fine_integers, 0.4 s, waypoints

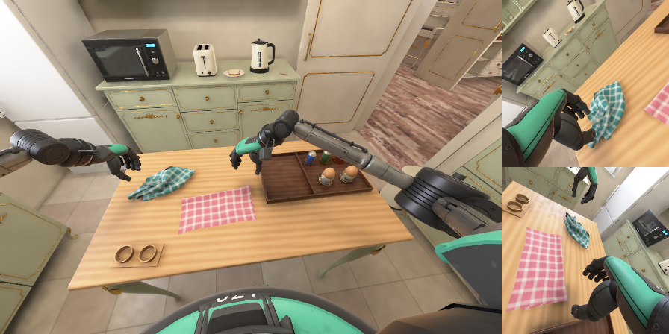R 475 -52 137, 0 0 -100, 50 86 0, 62, tips 15 8 124, 21 85 125, 4 85 125, -13 86 122, -28 88 109. L 494 320 153, -1 -1 -100, -97 22 0, 30, tips 15 -25 124, 21 -69 126, 4 -69 125, -13 -70 122, -28 -72 109. Base. Head -8 46. Camera 90 -11 566, 67 -10 -74, -14 -99 0
47483,-5192,13713,-8167,-30305,22,6191,1515,816,12444,2110,8502,12548,390,8512,12540,-1276,8566,12165,-2753,8778,10924,49357,32014,15335,19512,-24478,51,2952,1515,-2457,12400,2103,-6892,12556,389,-6926,12500,-1255,-6964,12161,-2791,-7195,10934,0,0,0,-1397,8041

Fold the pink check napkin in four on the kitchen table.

43435,3952,11395,-1566,-31352,-6,6184,1523,892,12443,2107,8478,12545,394,8471,12540,-1249,8487,12159,-2740,8709,10919,49361,32013,15333,19511,-24477,52,2946,1512,-2447,12401,2101,-6896,12554,392,-6994,12539,-1253,-6913,12193,-2786,-7212,10935,-8,8,-1,-1398,8039
